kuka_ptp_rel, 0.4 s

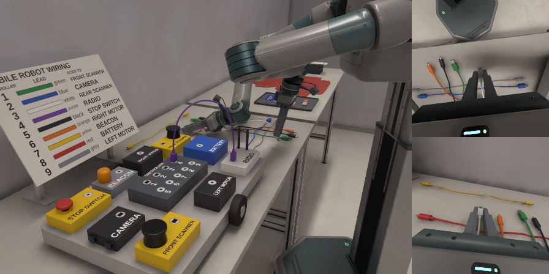R joints 59 29 -108 97 -8 -90 -61, 693 -216 16, 85 -32 -41, -36 -93 0, 16. L joints 75 1 -112 128 55 -85 110, 328 -69 65, 16 -7 -99, 39 92 0, 16. Torso joints 826. Base. Camera 567 1122 542, 3 -92 -39, -100 -3 0

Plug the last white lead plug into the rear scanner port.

R: PTP_REL {A1 1.70, A2 1.40, A3 1.31, A4 3.37, A5 4.32, A6 0.13, A7 -2.40}
R: GRIP(0.0)
L: PTP_REL {A1 0.34, A2 -0.36, A3 -0.04, A4 0.43, A5 -0.71, A6 -0.87, A7 0.70}
L: GRIP(0.0)
